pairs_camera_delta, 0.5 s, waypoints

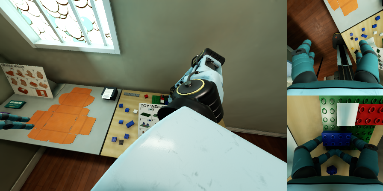R 236 82 879, -2 57 82, 13 -81 57, 56, tips 19 -33 130, 19 39 131, -19 5 124, -19 -6 124. L -414 129 274, 0 59 81, 62 -64 46, 112, tips 19 66 131, 19 -66 131, -19 -66 131, -19 66 131. Base. Head -52 54. Camera 1564, 0 -59 -81

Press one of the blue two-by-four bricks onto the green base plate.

R: position x=+1 y=-3 z=-1 rotation rx=-0.4 ry=+0.5 rz=-0.6 grip=-15 thumb thumb_x=+0 thumb_y=+35 thumb_z=-12 index index_x=+0 index_y=-56 index_z=-25 middle middle_x=+0 middle_y=-18 middle_z=-12 ring ring_x=+0 ring_y=+18 ring_z=-12 | L: position x=+2 y=-3 z=+1 rotation rx=-0.1 ry=-0.1 rz=+0.0 | base forward=+0 left=+0 turn_left=+0.0 | head pan=+0.1 tilt=+0.0
